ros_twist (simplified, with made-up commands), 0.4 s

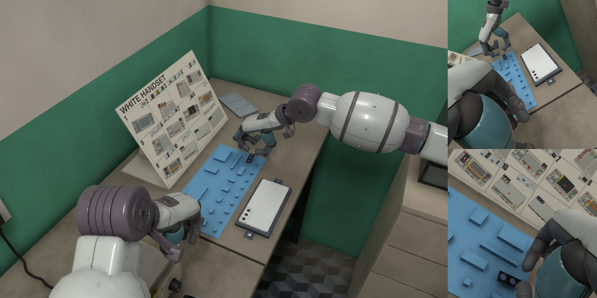R 688 -648 30, 7 0 -100, 100 0 7, 6, tips 24 39 133, 27 77 135, 9 55 93. L 641 -190 154, 0 0 -100, -2 100 0, 30, tips 21 -33 153, 30 -83 155, 6 -83 154. Base. Camera 368 145 786, 35 -66 -66, -88 -47 0

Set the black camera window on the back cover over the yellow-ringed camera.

right_twist: {linear: {x: 0.001, y: 0.018, z: -0.025}, angular: {x: 0.00, y: 0.00, z: 0.00}}
right_gripper: {position: 0.006}
right_thumb: {thumb_x: 0.000, thumb_y: 0.000, thumb_z: 0.000}
right_index: {index_x: 0.000, index_y: 0.000, index_z: 0.000}
right_middle: {middle_x: 0.000, middle_y: 0.000, middle_z: 0.000}
left_twist: {linear: {x: 0.000, y: 0.000, z: 0.000}, angular: {x: 0.00, y: 0.00, z: 0.00}}
left_gripper: {position: 0.030}
left_thumb: {thumb_x: 0.000, thumb_y: 0.000, thumb_z: 0.000}
left_index: {index_x: 0.000, index_y: 0.000, index_z: 0.000}
left_middle: {middle_x: 0.000, middle_y: 0.000, middle_z: 0.000}
cmd_vel: {linear: {x: 0.000, y: 0.000}, angular: {z: 0.000}}
